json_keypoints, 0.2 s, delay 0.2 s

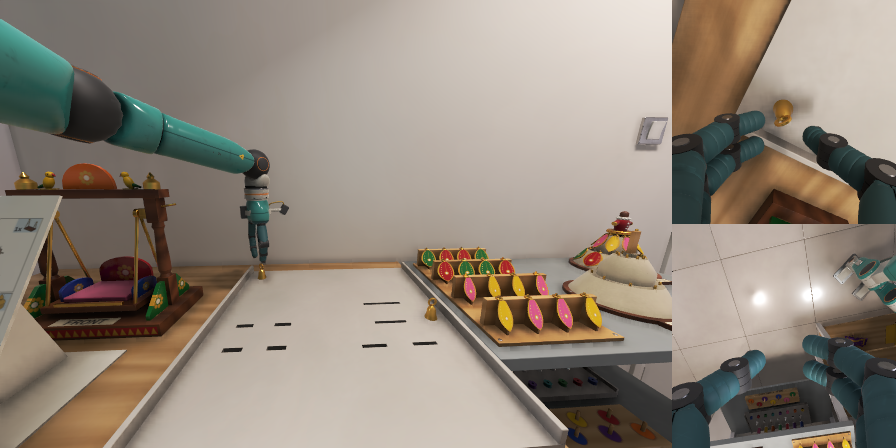R 363 -407 328, 1 1 -100, -65 76 0, 29, tips 0 -24 145, 12 23 146, -12 23 147. L 430 622 86, 0 0 -100, -24 -97 0, 30, tips 0 24 145, 12 -23 146, -12 -24 146. Base. Head 46 11. Camera 173 67 286, 68 70 -20, 72 -70 0
{"right": {"points": [361.1, -408.6, 447.8, 378.6, -425.9, 327.8, 346.6, -388.3, 327.8], "thumb": [0.0, -23.7, 145.3], "index": [11.5, 22.7, 146.3], "middle": [-11.5, 22.9, 146.7]}, "left": {"points": [430.4, 622.1, 206.4, 424.3, 598.1, 86.3, 436.4, 646.6, 86.4], "thumb": [0.0, 23.8, 145.3], "index": [11.5, -23.0, 146.4], "middle": [-11.5, -23.5, 146.4]}, "base": [0.0, 0.0, 0.000], "head": [0.798, 0.200]}

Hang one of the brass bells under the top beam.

{"right": {"points": [361.1, -408.3, 447.4, 378.6, -425.8, 327.4, 346.4, -387.9, 327.5], "thumb": [0.0, -23.9, 145.6], "index": [11.5, 23.0, 146.4], "middle": [-11.5, 23.3, 146.8]}, "left": {"points": [429.4, 619.4, 169.7, 423.3, 595.3, 49.7, 434.8, 643.9, 49.7], "thumb": [0.0, 23.9, 145.3], "index": [11.5, -22.6, 146.3], "middle": [-11.5, -23.6, 146.3]}, "base": [0.1, 0.0, 0.000], "head": [0.796, 0.200]}
